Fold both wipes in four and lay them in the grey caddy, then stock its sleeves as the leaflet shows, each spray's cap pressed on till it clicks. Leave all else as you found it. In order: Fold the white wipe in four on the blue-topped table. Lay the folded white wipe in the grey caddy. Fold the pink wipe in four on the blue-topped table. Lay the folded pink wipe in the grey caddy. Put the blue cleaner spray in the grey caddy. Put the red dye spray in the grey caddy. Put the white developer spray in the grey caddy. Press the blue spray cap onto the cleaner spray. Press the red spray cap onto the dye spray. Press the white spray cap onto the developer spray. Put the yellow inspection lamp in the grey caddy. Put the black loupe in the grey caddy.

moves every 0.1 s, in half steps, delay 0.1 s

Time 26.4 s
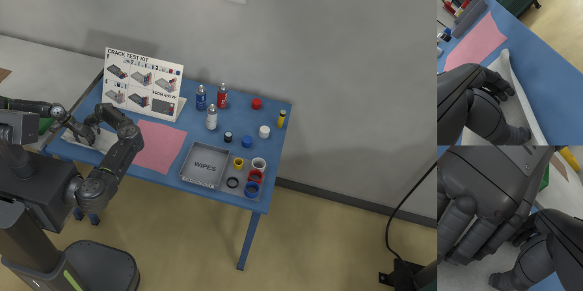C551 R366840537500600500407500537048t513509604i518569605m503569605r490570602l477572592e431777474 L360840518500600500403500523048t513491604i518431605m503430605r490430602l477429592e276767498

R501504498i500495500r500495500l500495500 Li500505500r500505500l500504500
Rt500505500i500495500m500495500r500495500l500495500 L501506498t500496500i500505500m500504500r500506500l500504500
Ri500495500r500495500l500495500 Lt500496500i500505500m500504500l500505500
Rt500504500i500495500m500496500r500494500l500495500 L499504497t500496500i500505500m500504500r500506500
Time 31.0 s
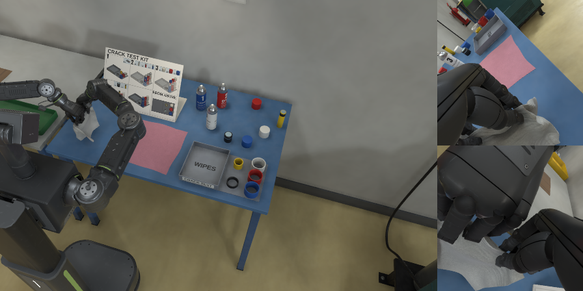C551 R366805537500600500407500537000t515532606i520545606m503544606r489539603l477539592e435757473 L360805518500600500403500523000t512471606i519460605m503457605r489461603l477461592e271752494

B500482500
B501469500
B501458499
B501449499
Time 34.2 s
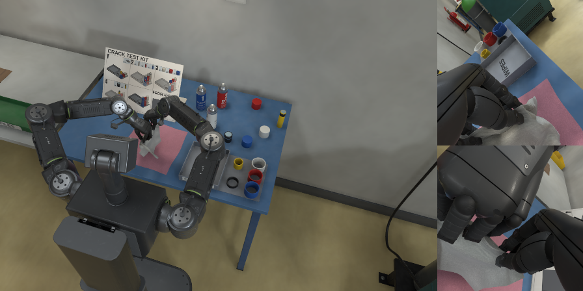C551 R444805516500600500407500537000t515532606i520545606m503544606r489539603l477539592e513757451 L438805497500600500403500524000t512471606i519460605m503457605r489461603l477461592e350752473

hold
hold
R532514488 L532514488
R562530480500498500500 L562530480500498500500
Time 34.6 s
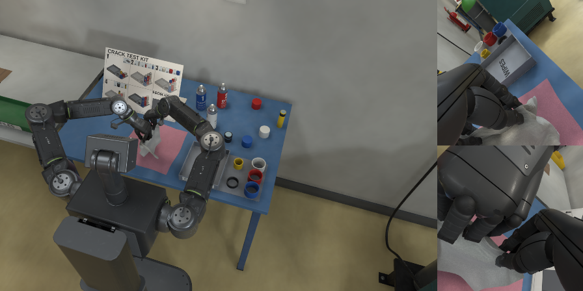C551 R445805516500600500407500537000t515532606i520545606m503544606r489539603l477539592e513757451 L438805497500600500403500524000t512471606i519460605m503457605r489461603l477461592e350752473

R594546473500496500500 L595544471500496500500
R607552468500494500500e582530465 L610550467500494500500e585504539
R610550467e580528460 L611550465e595500537
R605544467500496500500e575526457 L606546465e599500533
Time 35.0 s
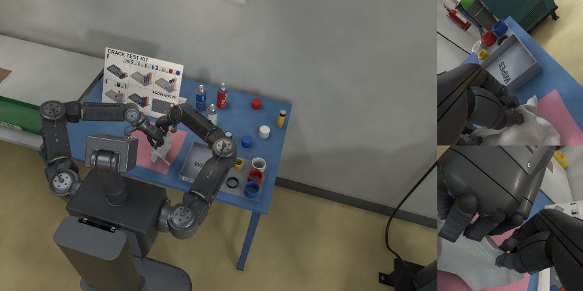C551 R460813512500600500406500535000t515532606i520545606m503544606r489539603l477539592e524761447 L454812493500600500402500522000t512471606i519460605m503457605r489461603l477461592e360753478

R600536469e566524458 L601538467
R596530469e559522459 L600530469501498498500
R595524471e555518457 L598526470
R595522471e551520457 L598522470
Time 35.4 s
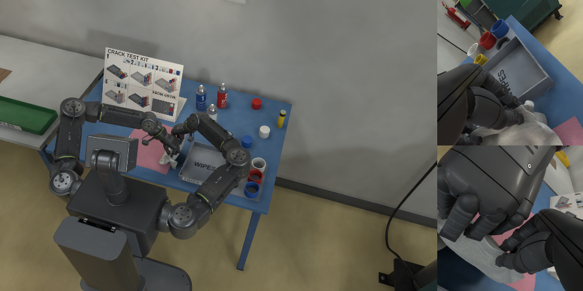C551 R477819507500600500406500534000t515532606i520545606m503544606r489539603l477539592e537765439 L471819487500600499402500521000t512471606i519460605m503457605r489461603l477461592e377753483

R595522471e546518457 L596524469
R594522473e544516457 L595524471
R592524472e540514457 L595526471
R591526474e536520455 L593528470
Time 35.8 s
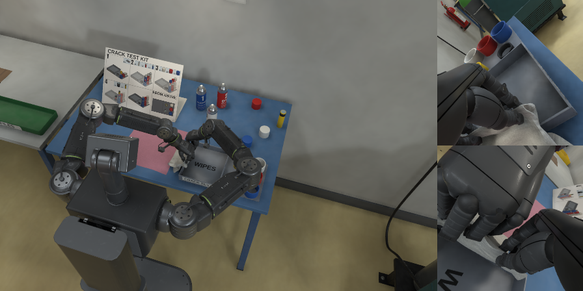C551 R494823502500600500406500534000t515532606i520545606m503544606r489539603l477539592e546768431 L488823483500600500402500521000t512471606i519460605m503457605r489461603l477461592e394753484

R590530473e531516461 L592530472
R587538474 L588538472
R574544477 L577544476
R563544483 L564544481
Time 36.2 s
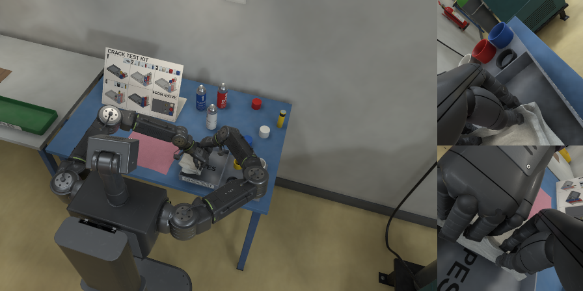C551 R509829497500600500406500534000t515532606i520545606m503544606r489539603l477539592e552771423 L504829478499600500402500521000t512471606i519460605m503457605r489461603l477461592e410759482

R549544485 L550544483
R536540488t500520492l500501500 L537540486l500499500e541548484
R521526492t499513495i497493497m500499498r500504500l499504501 L522528490t502485495i498503499m500500499r500496500l498494501e523536489
R509512495t498499498i498505499m500508499r500511501l499513501 Lt501499498i499491501m500491500r500490500l498486501e511526494
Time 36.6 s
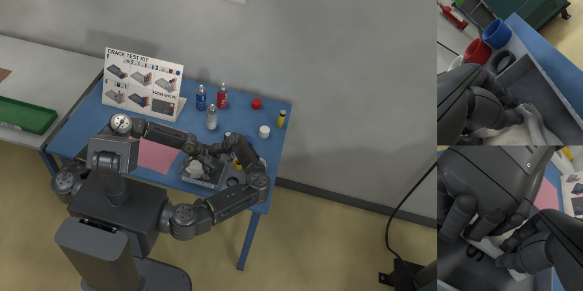C551 R518837495500600500406500534000t515532606i520545606m503543606r489539603l477540592e555775419 L513836475500600500402500521000t512471606i519460605m503457605r489461603l477460592e420766479

Rt498489499i499512500m500510500r500517500l500517500 Lt501508498i499485501m500487500r500483499l499483500
Rt499487499i499514500m500512500r500513499l501514499 Lt501511499i499483500m500487500r500484499l501487499
Ri500510499m500509500r501506498l501507499 Lt501512499i499486499m500492500r501490499l501494499
Ri500506499r500505499l501505499 Lt500509500i500493499l501495499
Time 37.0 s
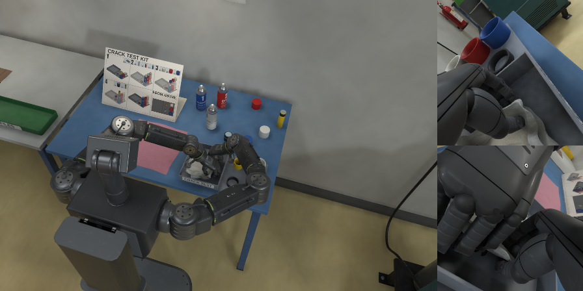C551 R519838495500600500406500534021t513523604i518557606m503555605r489555602l476557592e554775419 L513838475500600500402500521021t513477604i518445606m503443605r489443602l476443592e421769478

Rt500499500i500502499 Lt500504500
Ri500500501 Lt500500501i500501500
Ri500499500l500501500 Lt500497501
Ri500499500
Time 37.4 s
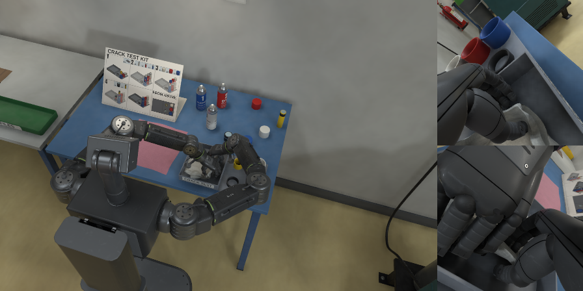C551 R519838495500600500406500534026t513520604i518560606m503558605r489559602l477560591e555775419 L513838475500600500402500521029t513482604i518441606m503441605r490441602l477439591e421769478

Lt500498500
hold
Lt500499500
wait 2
R496498500
R494498499 L496498500
hold
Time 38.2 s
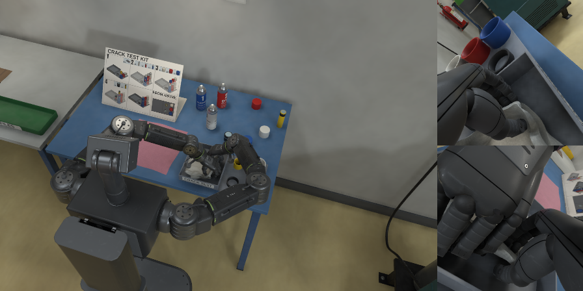C551 R519838495500600500406500534026t513520604i518559605m503558605r489559602l477561591e554775419 L513838475500600500402500521026t513480605i518442606m503441605r490441602l477439591e421769478

R496498500
hold
hold
hold
R497466497500504500500 L496466498500496500500e494492504
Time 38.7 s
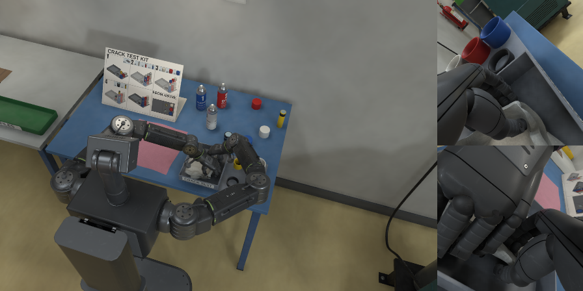C551 R518838495500600500406500534026t513520604i518559605m503558605r489559602l477561591e554775419 L513838475500600500402500521025t513479605i518442606m503441605r490441602l477439591e421769478

R496434498500510500500t500496500i500503500m500504500r500504500l500504500 L494436499500490500500t500503500i500498500m500498501r500498500l500498500e483470508
R487414500500520500500t500491500i500509500m500509500r500509500l501507500 L482414505500482500500t500508500i500492500m500492501r500492500l500493500
R473422505500530500500 L465418515500474500500t500509500i500491500m500492501r500491500l500492500
R457446511500538500500l500505500 L435444532500466500500m500494500l500494500
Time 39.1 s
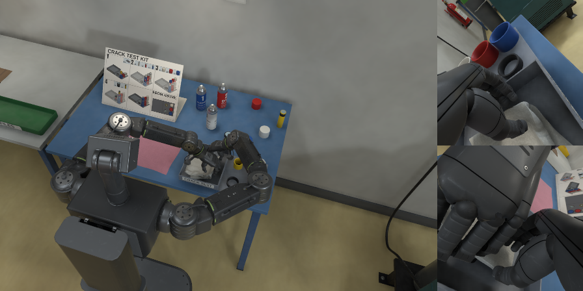C551 R518830495500600500408500539033t513517604i518562605m503563605r489563602l477564592e556771418 L512830476500600500401500516031t513482605i518439606m503438606r490438602l477436592e418764479

R444470516500542500500 L411470545500460500500
R436488519500546500500 L395488555500456500500e415444513
R433494520502546501500 L390494557500454500500
R436494519502548501500 L390496557500454500500
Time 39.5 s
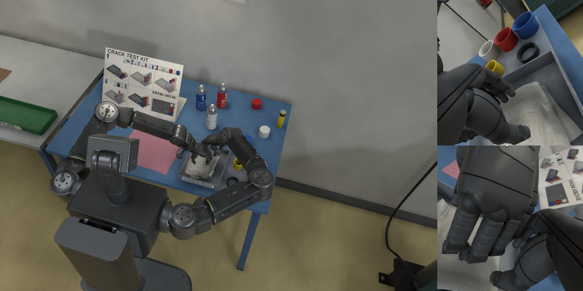C551 R510823498500600499420501560043t513511604i518568605m503567605r489568602l477569592e556766418 L500823483500600500400500493044t513489605i518433606m503432606r490432602l477430592e406753482

R436494519502548501500e476464533 L391496555499454502500
R434494518499548502500 L391496555499454502500e412484499
R434494518500546500500 L390496557499454502500e411490496
R434494518500546500500e464478545 L390496557500452500500e413492493
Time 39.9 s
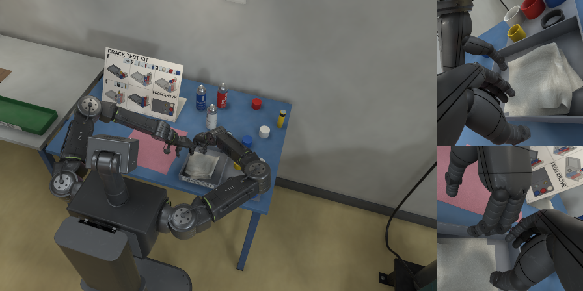C551 R499822502500600500440500580044t513511604i518568605m503567605r489568602l477569592e553760423 L481822493500600500406500466044t513489605i518432606m503432606r490432602l477430592e390747483

R436496519502548501500 L390496557500454500500
R436496519502548501500 L391496555502454501500
R436494519502548501500 L391496555501454503500
R436494519500548500500 L393496556499454502500e430502481
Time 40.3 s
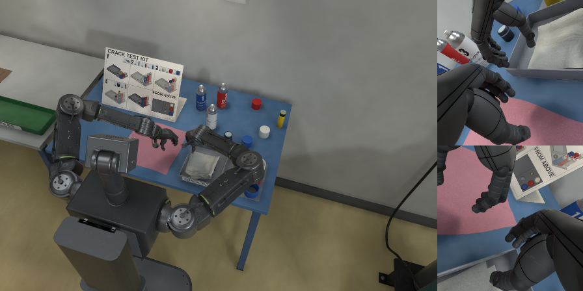C551 R489822505500600500464500593044t513511604i518568605m503567605r489568602l477569592e546757430 L462821504501600500419501442044t513489605i518432606m503432606r490432602l477430592e374747482

R436494519500548500500 L392496558499454502500e435502479
R436494519502548501500 L392494558500454500500e434504476
R436496519502548501500 L393494556502452501500e438506476
R436496519502548501500 L393496556502454501500e438520476
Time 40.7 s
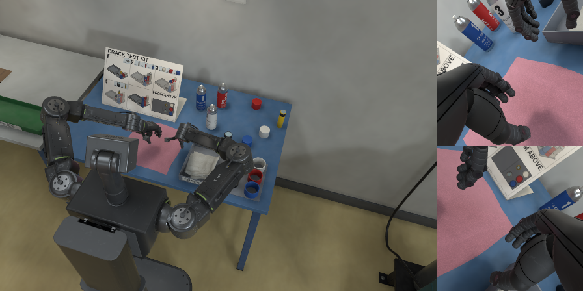C551 R478821509500600500492500600044t513511604i518568605m503567605r489568602l477569592e536757439 L444821514500600500438500422044t513489605i518432606m503432606r490432602l477430592e361747478

R439496518500546500500 L395496555499454502500e445526477
R447496515500542500500 L405496549499460502500e453524478
R455496512500534500500 L422496541500466500500e468514483
R472496507502522501500 L452496524502478501500
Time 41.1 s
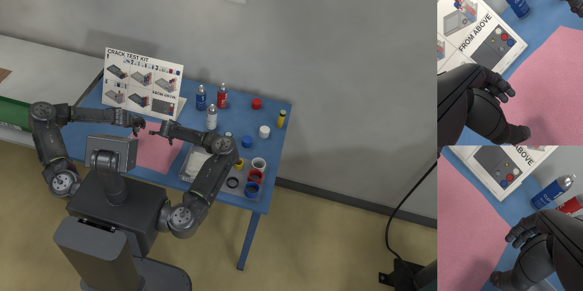C551 R467820513500600500520500598044t513511604i518568605m503567605r489568602l477569592e523757447 L425820524500600500462500408044t513489605i518432606m503432606r490432602l477430592e350751473

hold
hold
R502500496500500500500
R502500496
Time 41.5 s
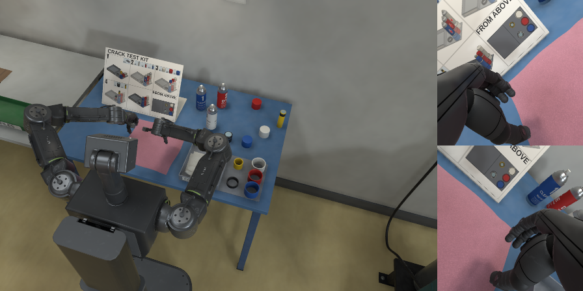C551 R463820514500600500530500596044t513511604i518568605m503567605r489568602l477569592e518758450 L419820528500600500471500404044t513489605i518432606m503432606r490432602l477430592e348751472

hold
hold
R503498497 L503498497
R506498496
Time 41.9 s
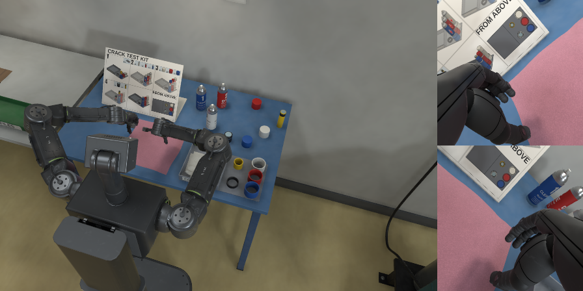C551 R463820514500600500529500596044t513511604i518568605m503567605r489568602l477569592e518758450 L419820528500600500471500404044t513489605i518432606m503432606r490432602l477430592e348751472

L505498498
L503498497
hold
hold
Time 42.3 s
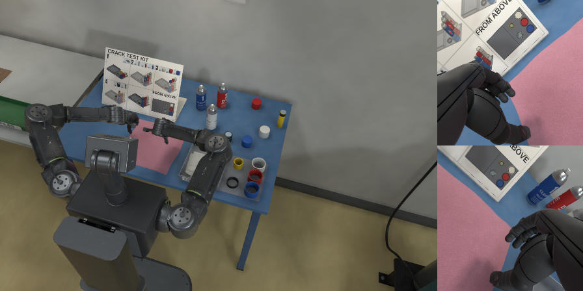C551 R464820514500600500529500596044t513511604i518568605m503567605r489568602l477569592e519758449 L420820528500600500471500404044t513489605i518432606m503432606r490432602l477430592e348751472

R501530498 L502530496
R503562499e494532504 L503562497
R503580499e488544508 L503582497
R504578500e490540507 L503578499
R503568497 L501566498
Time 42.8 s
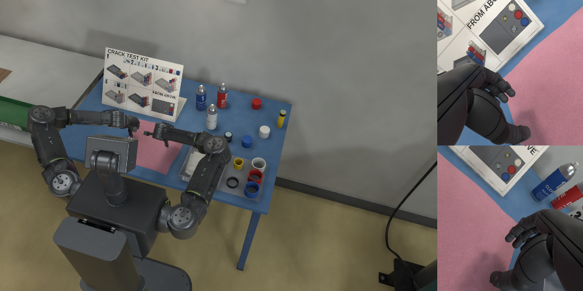C551 R464828514500600500529500596044t513511604i518568605m503567605r489568602l477569592e518762450 L420828528500600500471500404044t513489605i518432606m503432606r490432602l477430592e350755474

R502558496 L500558496
R502538496 L502536496
L501518498
R502504496
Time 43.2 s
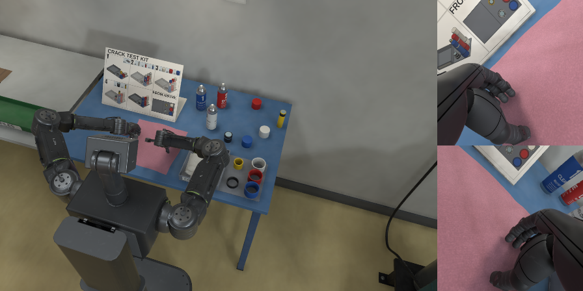C551 R464839514500600500529500596044t513511604i518568605m503567605r489568602l477569592e516768451 L420839528500600500471500404044t513489605i518432606m503432606r490432602l477430592e351761475

hold
hold
L502498496
R501500498 L502500496
R501504498 L502502496
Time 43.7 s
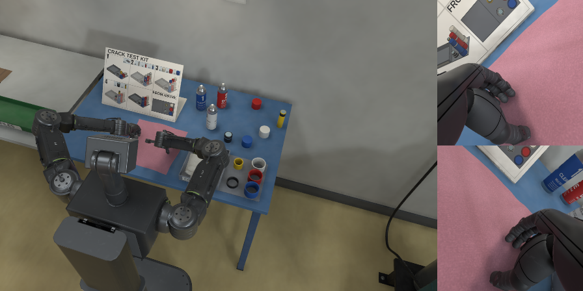C551 R464840514500600500529500596044t513511604i518568605m503567605r489568602l477569592e516769451 L420840528500600500471500404044t513489605i518432606m503432606r490432602l477430592e352761475

R501506498 L501504498
R501506498t500503500i500497500m500498500r500497500l500497500 L501506498t500496500i500503500m500503500r500503500l500504500
Rt500506500i500495500m500496500r500495500l500494500 Lt500494500i500505500m500505500r500505500l500506500
Rm500496500 Li500505500m500505500l500506500
